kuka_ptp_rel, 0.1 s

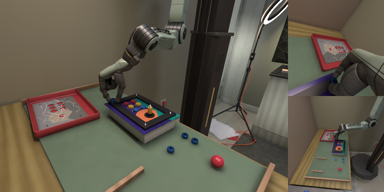R joints -48 5 91 -36 -86 75, 480 269 893, 1 1 -100, 88 -47 0, 7, tips 20 38 148, 21 73 150, 8 54 76, -13 51 67. Torso joints 813. Base. Camera 525 861 1166, -26 -87 -41, -96 27 3

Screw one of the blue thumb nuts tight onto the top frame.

PTP_REL {A1 -0.25, A2 2.26, A3 -2.83, A4 0.13, A5 -4.14, A6 6.28}
GRIP(0.0)
